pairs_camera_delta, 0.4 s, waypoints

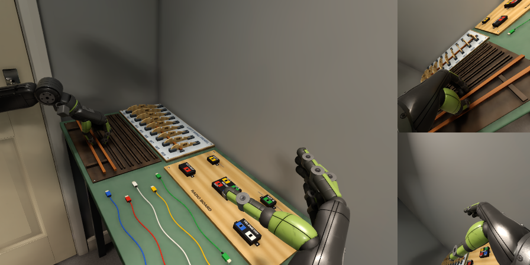R 93 57 320, -44 -53 72, 89 -37 27, 96, tips 15 -12 123, 21 106 124, 4 106 125, -13 107 122, -28 104 102. L -347 31 846, -4 87 50, -84 24 -48, 13, tips 15 -33 124, 24 -60 125, 6 -61 126, -10 -40 66, -21 -39 59. Base. Camera 484, 9 -87 -49

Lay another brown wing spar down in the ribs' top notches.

L: position x=+0 y=+1 z=+1 grip=-9 thumb thumb_x=+0 thumb_y=-4 thumb_z=+1 index index_x=+0 index_y=+4 index_z=+1 middle middle_x=+0 middle_y=+6 middle_z=+0 ring ring_x=+0 ring_y=+0 ring_z=-1 little little_x=+0 little_y=+0 little_z=+0 | base forward=+0 left=+0 turn_left=+0.0
